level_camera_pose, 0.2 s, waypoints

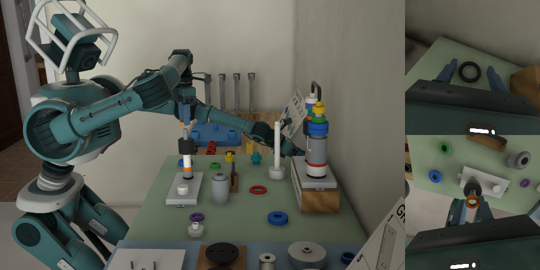R -78 365 1369, -1 100 0, 41 1 -91, 29. L 368 561 1485, 84 54 7, 9 0 -100, 68. Base. Camera 596, -1 29 96, 100 5 0
R481591592499600500541501409029 L592640621584554507509500400068 B500500500

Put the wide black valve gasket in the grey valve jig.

R481604592499600500540501408021 L592645621584554507508500400055 B500499500
